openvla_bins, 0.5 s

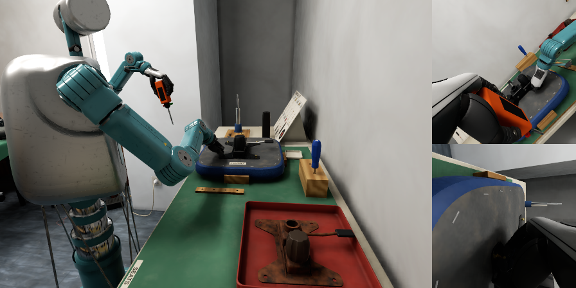R 41 53 1129, 69 67 26, -5 -31 95, 0, tips 17 35 106, 19 57 107, 7 43 68. L -253 -241 1212, 25 93 25, -93 16 33, 36, tips 16 -22 124, 21 -72 126, 5 -73 125. Base. Camera 492, -5 -95 -32

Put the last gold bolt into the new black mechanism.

125 129 128 130 129 126 0 128 128 128 128 128 128 128 128 128 128 128 128 128 128 128 56 128 128 128 128 128 128 128 128 128 128 128 128
